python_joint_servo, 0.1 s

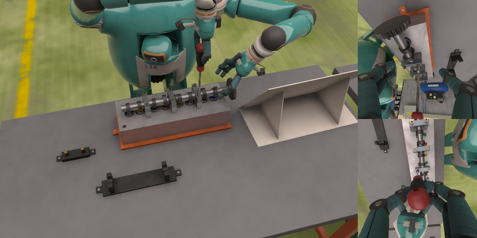R joints 139 29 -83 83 130 -90 -93, 344 98 344, 0 1 -100, -100 7 0, 19, tips 0 -19 144, 12 22 146, -12 12 144. L joints 64 75 -32 117 -58 85 41, 359 167 220, -17 -54 -82, 96 -30 0, 90, tips 0 54 146, 12 -53 147, -12 -53 147. Torso joints 471. Base. Camera 1075 -149 991, -61 14 -78, 23 97 -1
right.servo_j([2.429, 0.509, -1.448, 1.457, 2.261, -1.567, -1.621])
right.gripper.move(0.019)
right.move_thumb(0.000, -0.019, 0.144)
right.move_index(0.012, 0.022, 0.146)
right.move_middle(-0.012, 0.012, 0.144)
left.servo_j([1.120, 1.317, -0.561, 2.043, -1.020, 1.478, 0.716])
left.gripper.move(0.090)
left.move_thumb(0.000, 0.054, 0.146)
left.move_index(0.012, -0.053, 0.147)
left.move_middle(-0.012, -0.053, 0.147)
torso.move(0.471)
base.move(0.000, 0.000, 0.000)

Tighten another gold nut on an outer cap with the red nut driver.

right.servo_j([2.457, 0.516, -1.488, 1.461, 2.289, -1.542, -1.435])
right.gripper.move(0.004)
right.move_thumb(0.000, 0.000, 0.136)
right.move_index(0.012, -0.003, 0.136)
right.move_middle(-0.012, 0.005, 0.142)
left.servo_j([1.122, 1.319, -0.560, 2.044, -1.019, 1.478, 0.717])
